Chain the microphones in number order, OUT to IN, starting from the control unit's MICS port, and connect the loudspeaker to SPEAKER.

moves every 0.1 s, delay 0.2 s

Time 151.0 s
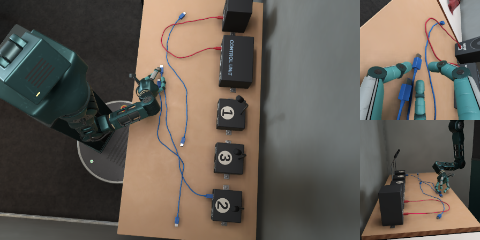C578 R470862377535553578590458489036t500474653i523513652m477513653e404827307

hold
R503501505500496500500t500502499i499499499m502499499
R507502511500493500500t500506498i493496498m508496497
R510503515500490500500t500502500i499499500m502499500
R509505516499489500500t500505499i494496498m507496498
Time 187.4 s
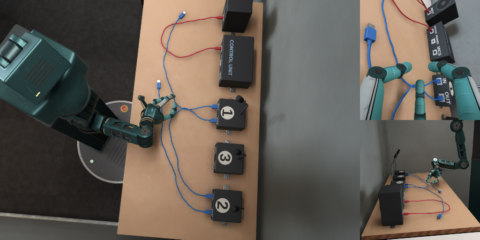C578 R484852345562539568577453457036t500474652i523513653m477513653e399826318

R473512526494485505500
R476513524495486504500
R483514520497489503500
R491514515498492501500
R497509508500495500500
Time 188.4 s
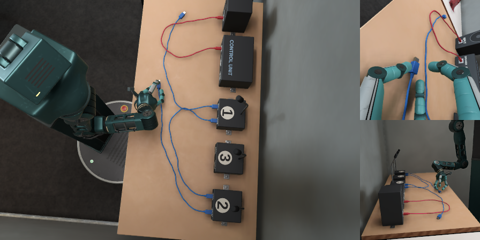C578 R468862361534553578590457489036t500474652i523513653m477513653e398827310

R506509511
R503512507t500503500i497498500m503498500
R501510504t500508500i492495500m508495500
R500507502t500512500i489494500m511494500
R500504501t500505498i493496497m507496497
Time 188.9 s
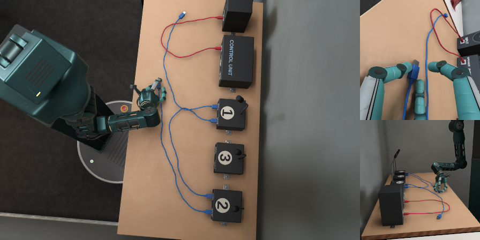C578 R470866366534553577590457489033t500476652i522513653m479512653e401827309

Rt500512494i484491490m516491490
Rt500518489i479488484m524486483
Rt500522487i478487483m527484480
Rt500524485i484491488m529483478
Rt500527483i484491487m532481474
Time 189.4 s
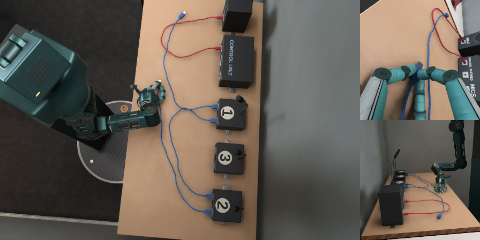C578 R470867366534553578590457489006t500483651i502501643m486508651e401827309

Rt500528482i483490486m533481472
hold
Rt500521488i487492490m526484481
Rt500508497i495497497m510494495
Rt500499500i501500500m499500500
Rt500499500i501501500
Rt500498499i502501500m499501499
Rt500498500i503502501
Rt500497500m499501500
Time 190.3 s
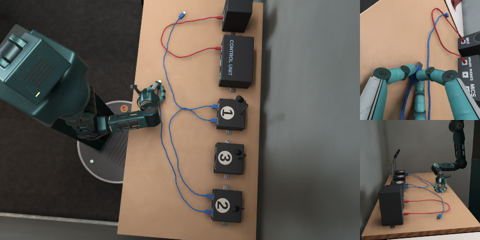C578 R470867366534553578590457489009t500482651i502501643m484509651e401827309

hold
Rm498501500
Rt500497501
hold
hold
hold
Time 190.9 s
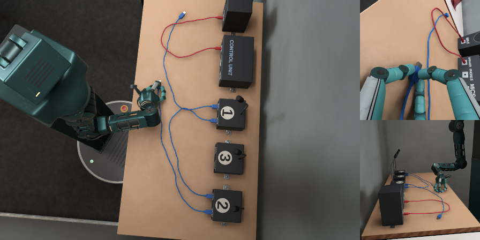C578 R471867366535553578590457489012t500480650i504503644m484509650e401827309

Rt500497501m498501501
R499501499t500497503i511506509m497502503
R499501497t500504502i509505508m503498502
R499502495t500507502i506503507m506496502
R499502496t500501501i500500502m500500501
Rt500509495i487493493m513493492
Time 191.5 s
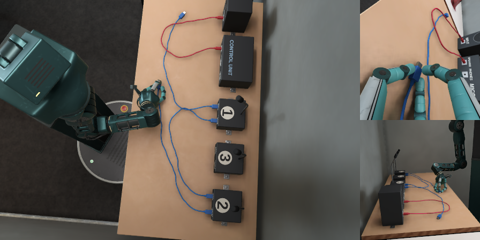C578 R470867365535553578590457489017t500482652i512507651m484509652e401827309

Rt500520487i475485480m526485480
Rt500523485i474485478m529483477
Rt500523485i483490485
R500501499t500526483i481489484m531482474
Rt500527482i481489484m533481472
R500500499i480489483m533480471
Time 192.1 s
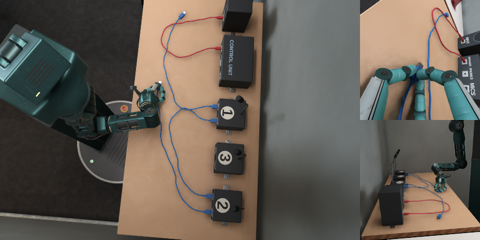C578 R470867365534553578590457489005t500484651i502501645m486508651e401827309

R500492499500501501500t500527481m533480471
R501482498500503500500m533480471
R509477493500508500500t500525483i483490486m531481474
R517478486500513500500t500520488i490494493m525484481
R525482479500516500500t500519489i491495494m524485482
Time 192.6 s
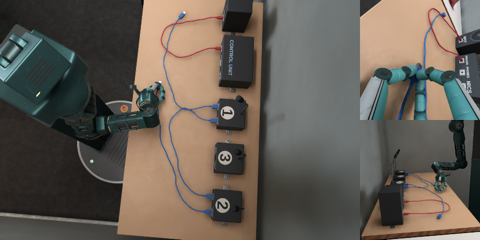C578 R471863364537553577589457487005t500485651i501501645m486508651e400827309

R529487475500517499500m524484482
R531491473500518499500m524484482
R529494471501519499500m524484482
R528496468501519499500m524484482
R525497467500519499500m524484482
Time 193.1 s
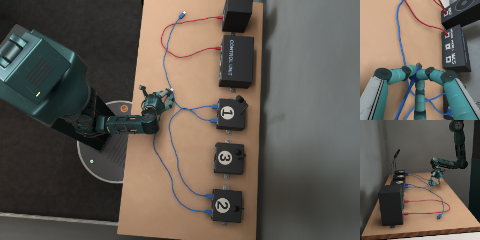C578 R485855352557553563582457461005t500484651i501501645m486508651e401827312

R524498466500519499500i491495495m524483482
R522499464500519499500m524483482
R522500464500518500500t499520488m524483481
R521500464500518500500i492495494m524483481
R522500464500518499500t499520488m524483481
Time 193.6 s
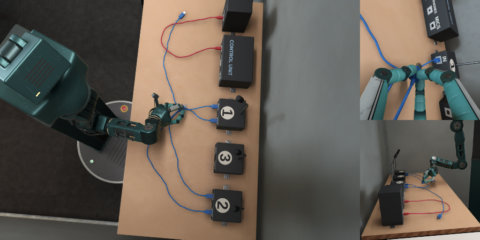C578 R498854333576551541564457436005t500484651i501501645m486508651e402827315

R522500464500519499500t499520488i492495495m524482481
R521501464500519500500t499520488i492495495m524482481
R519501463500519500500t499522487i491494494m525481479
R516502461500519499500t499520488i493495495m523482481
R512503460500518499500t499520488m523482481
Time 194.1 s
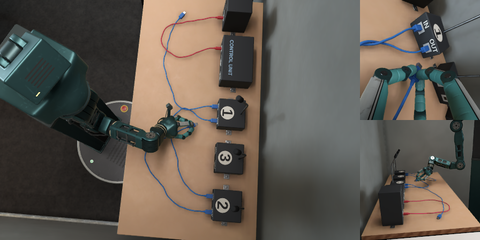C578 R509854314585551515540457419005t500484651i501501645m486508651e406828316

R506505462500517499500t499522487i491494494m525481479
R502508466500516500500t499521487i492495495m524481480
R503511477500513500500t499520488i493496496m523481481
R507512488499509500500t499521488m523481481
R507508496499505500500t499521487i494496496m523481480
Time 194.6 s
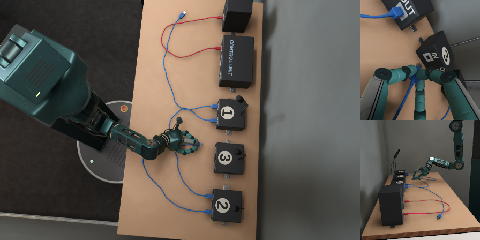C578 R513857294586550489514457411005t500484651i501501645m486508651e409828316

Rt499521487m524481480
Rt499521488i494496497m524481480
Rt499521487i494496497m524481480
Rt499521487i495496497m524480480
Rt499521488m524480480
R504500500500500499500t499521487m524480480
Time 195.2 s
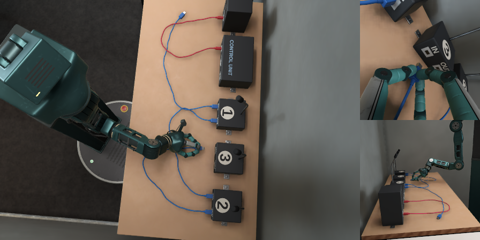C578 R515860292585550483508456410005t500484651i501501646m486508651e409828316

R510499500501501498500t499521487m524480480
R516499499501502497500t499521487i495496497m524480480
R519499499500502496500t499521487m524480479
R519499499500502496500t499521487i495497497m524480479
R517499499t499522487m524480479
